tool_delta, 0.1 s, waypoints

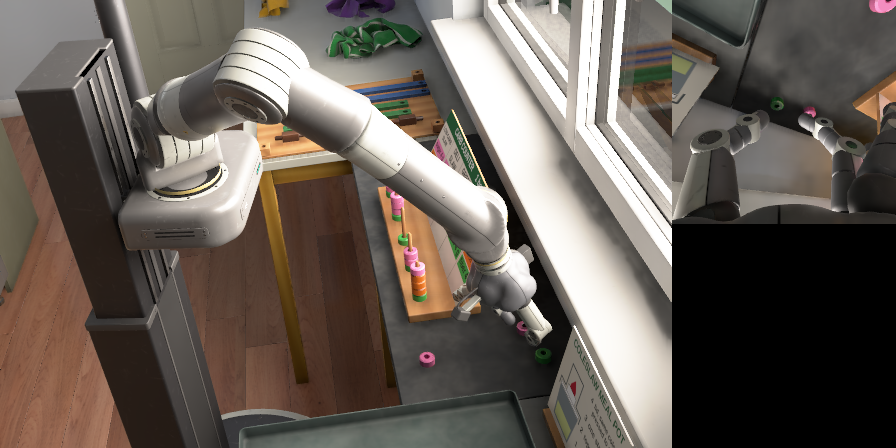R 207 986 1084, 27 95 18, -53 -1 85, 40, tips 0 -33 176, 30 125 157, 0 30 178, -30 124 157. Camera 1083, -6 56 82, 99 11 0

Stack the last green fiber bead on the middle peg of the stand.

R475487554504490508500t500500500i500500500m500500500
